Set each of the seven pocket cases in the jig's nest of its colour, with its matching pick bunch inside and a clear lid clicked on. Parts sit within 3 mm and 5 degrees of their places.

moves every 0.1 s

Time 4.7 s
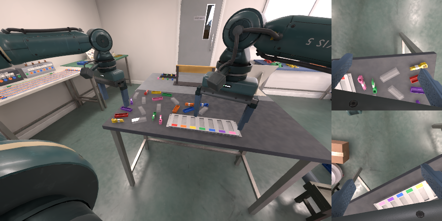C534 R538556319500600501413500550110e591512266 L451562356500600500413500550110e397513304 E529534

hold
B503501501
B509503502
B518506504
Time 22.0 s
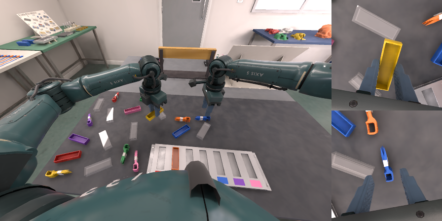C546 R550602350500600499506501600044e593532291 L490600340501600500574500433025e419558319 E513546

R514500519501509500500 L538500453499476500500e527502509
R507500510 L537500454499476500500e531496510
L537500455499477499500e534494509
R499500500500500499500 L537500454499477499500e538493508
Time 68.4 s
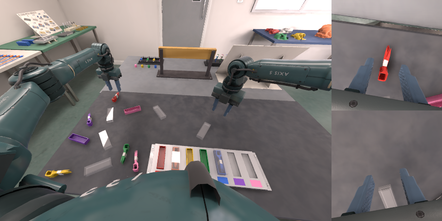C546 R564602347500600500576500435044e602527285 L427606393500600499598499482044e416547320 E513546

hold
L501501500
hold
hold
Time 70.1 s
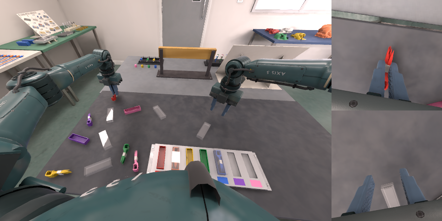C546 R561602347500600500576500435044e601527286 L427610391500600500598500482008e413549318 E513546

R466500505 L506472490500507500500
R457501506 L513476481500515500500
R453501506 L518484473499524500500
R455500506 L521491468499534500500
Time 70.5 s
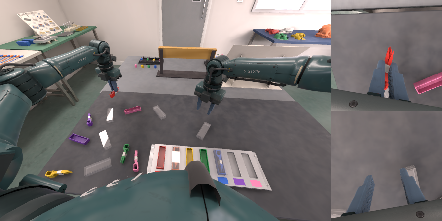C546 R543602350500600500576500435044e589528293 L432600384499600500592501460008e405546314 E513546

R461499506 L522496467499541500500e481495487
R471500504500500500500 L523499466499544500500
R481501502 L523501466499545500500
R491500501 L523502466498546500500
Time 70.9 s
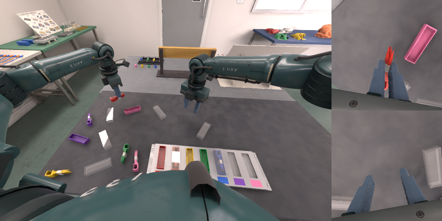C546 R530602351500600500576500435044e579529296 L441598369499600501550501413008e397544309 E513546

L523501466498546500500
L523501466499546500500
R500500500 L523501466499546500500
L523500467499545500500
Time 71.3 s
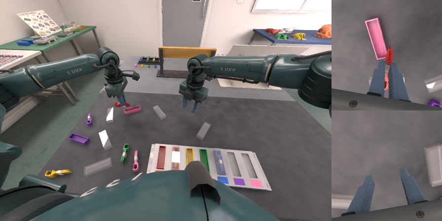C546 R530602352500600500576500435044e578529297 L450599356499600500491500400008e394545306 E513546

L523500467499545500500
L522500466499545500500
L522501466499545500500
L522501467499545500500e503499503
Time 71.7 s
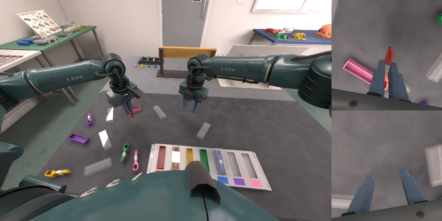C546 R529602352500600500576500435044e578529297 L459599342499600500430500428008e394545306 E513546

L523500467499545500500e507497506
L523500467499543500500
L522500468499540500500
L518500471500532500500
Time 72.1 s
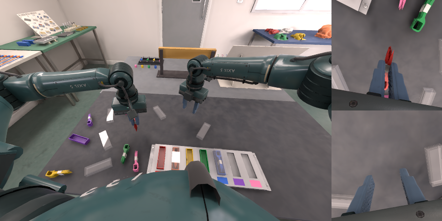C546 R529603352500600500576500435044e578530297 L469599327499600500401499486008e398546309 E513546

L516500475500523500500
L513501481499513500500
L510501486499506500500
L505500492
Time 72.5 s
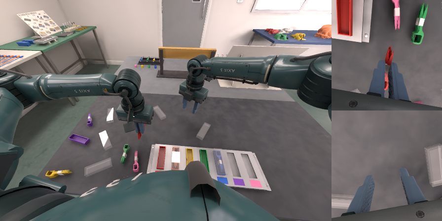C546 R529603352500600500576500435044e578530297 L476600317499600500401500517008e402547312 E513546

hold
hold
hold
B499498501
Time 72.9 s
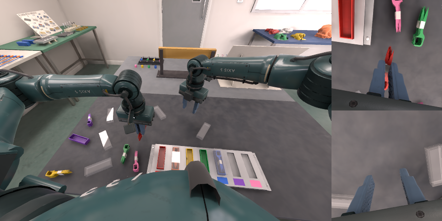C546 R529603352500600500576500435044e578530297 L476599316500600499401500517008e402547312 E513546

B496493502
B493486505
B489479507
B486474509
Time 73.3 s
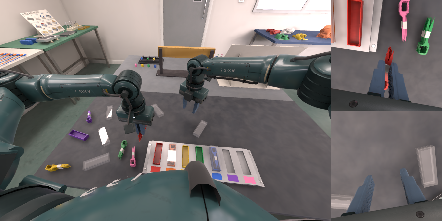C546 R530603351500600500576500435044e577530297 L476600316500600499401500517008e401547313 E513546

B484470511
B484467512
B484467512
B484468511
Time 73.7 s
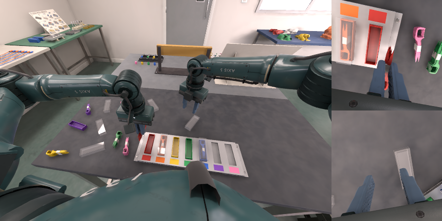C546 R529603352500600500576500435044e577530298 L476599316500600500401500517008e401547314 E513546

B486472510
B488477508
B491483506
B495489504
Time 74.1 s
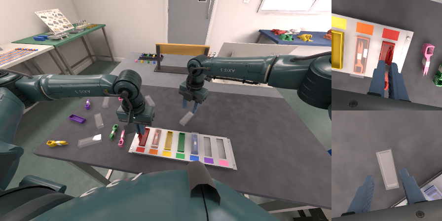C546 R529602352500600500576500435044e578530297 L476599316499600500401500517008e402547313 E513546

hold
hold
hold
hold
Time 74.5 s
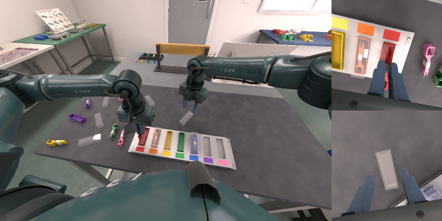C546 R530603352500600500576500435044e578530297 L476599316500600499401500517008e402547312 E513546

hold
hold
hold
L500506503
L501513506
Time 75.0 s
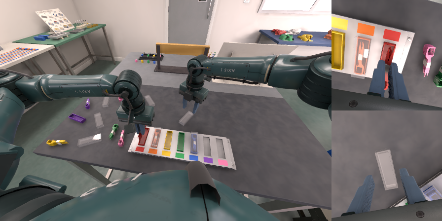C546 R529602352500600500576500435044e578530297 L476600317500600499401500517008e402547312 E513546

L501519508
L501521508
L500518505
L500513501
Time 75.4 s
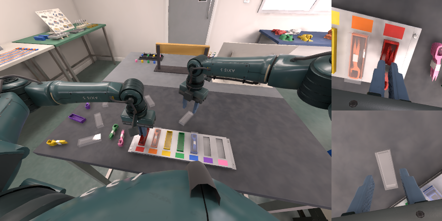C546 R529603352500600500576500435044e578530297 L477609319499600499401500517008e403551312 E513546

L500509500
L500507500
L500505499
L500503500499500500510
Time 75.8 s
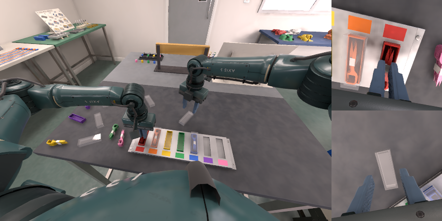C546 R529603352500600500576500435044e578530297 L477612319499600499401500517008e403552312 E513546

hold
hold
hold
L501498499
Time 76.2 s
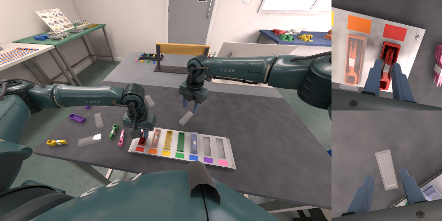C546 R529603352500600500576500435044e578530297 L477612320500600499401500517018e403552312 E513546

L500491500
L497483500501499500526
L483480502
L466481504
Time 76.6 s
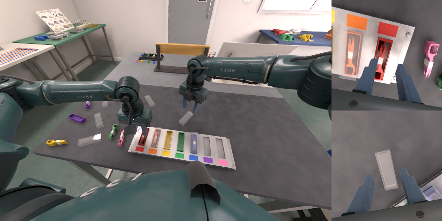C546 R529603352500600500576500435044e578530297 L472605320500600500401500516036e400550310 E513546

L452488505500499500500
L445495506
L445500506500499500500
L450503505500498500500
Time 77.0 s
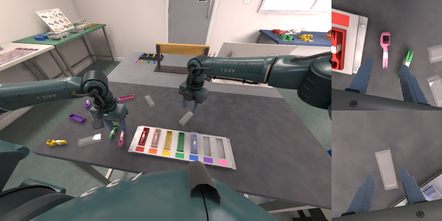C546 R530603352500600500576500435044e578530297 L449603322500600500401500514044e383545293 E513546

L463506504
L478508503
L490508501
L497505500
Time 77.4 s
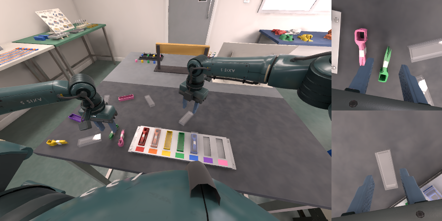C546 R529603352500600500576500435044e578530297 L441606323500600500401500514044e377544284 E513546

L500502500
L500501501
hold
hold
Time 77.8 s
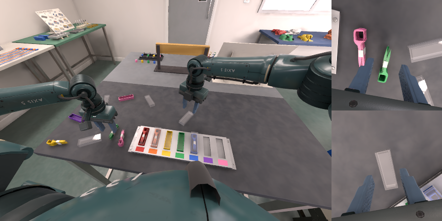C546 R530603352500600500576500435044e578530297 L440607324500600500401500514044e377544284 E513546

L501505502500500500479
L501510505
L501514506
L501515504500499500500
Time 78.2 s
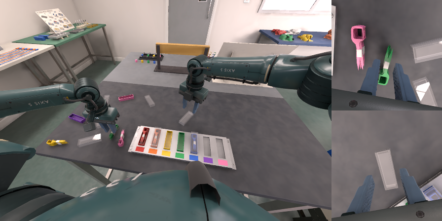C546 R529603352500600500576500435044e578530297 L441610325500600500401500513023e378545286 E513546

L500512502
L500508501500500500477
L500504500
hold
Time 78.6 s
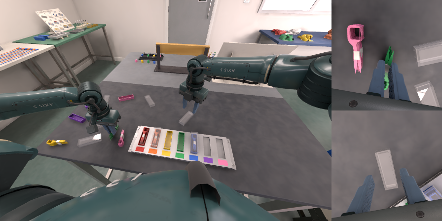C546 R529603352500600500576500435044e578530297 L441614326500600500401500513008e379546287 E513546

hold
L500499500
L500491500
L502480500
L513470497
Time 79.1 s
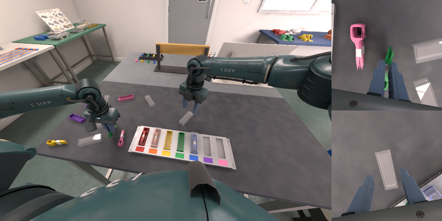C546 R529603352500600500576500435044e578530297 L441610326500600500401500513008e379545286 E513546

L527466494e511494519
L543475491e523496534
L555488488
L561496486499501500500
